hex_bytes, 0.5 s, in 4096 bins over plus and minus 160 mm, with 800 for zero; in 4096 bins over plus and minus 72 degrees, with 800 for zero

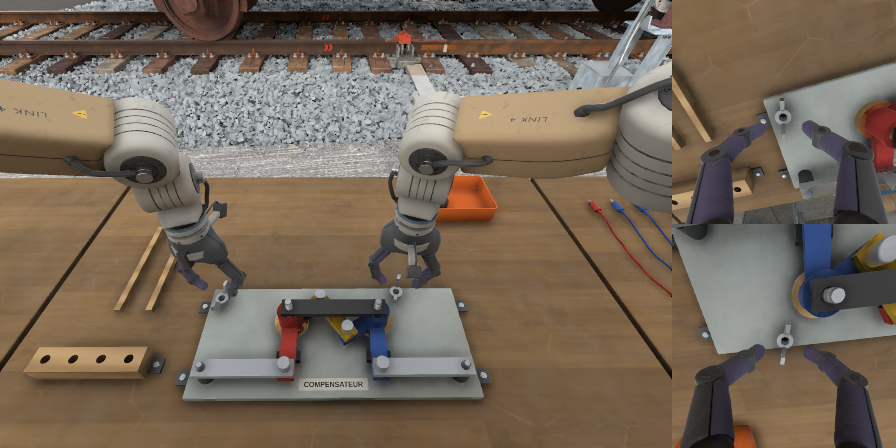R 118 489 341, 0 100 0, -99 0 16, 44, tips 0 -30 146, 0 30 147. L -215 489 326, 1 100 0, 97 0 -23, 41, tips 0 29 146, 0 -29 146. Base. Head 0 45. Camera 540, 0 71 70, 100 0 0

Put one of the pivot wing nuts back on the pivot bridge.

8058189C78017F98A0A708008008008008008007FB7F09B680D7FC800AB3800800800800800800800800800800800
